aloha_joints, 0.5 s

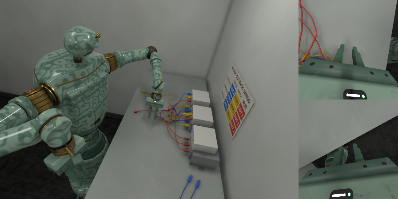R joints 126 77 -94 120 141 -122 86, 423 -363 252, 17 0 -98, 0 -100 0, 30. L joints 113 62 -121 120 112 -49 -14, 445 191 71, 11 -49 -87, -97 -23 0, 26. Torso joints 273. Base. Camera 736 -525 793, -33 73 -60, 89 46 7
[1.969, 1.075, -2.116, 2.097, 1.952, -0.854, -0.247, 0.23, 2.205, 1.343, -1.643, 2.102, 2.456, -2.123, 1.501, 0.27, 0.273, 0.000, 0.000, 0.000]

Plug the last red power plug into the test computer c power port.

[1.915, 1.240, -2.054, 2.191, 2.294, -1.254, -0.919, 0.23, 2.206, 1.343, -1.643, 2.103, 2.457, -2.124, 1.503, 0.27, 0.273, 0.000, 0.000, 0.000]
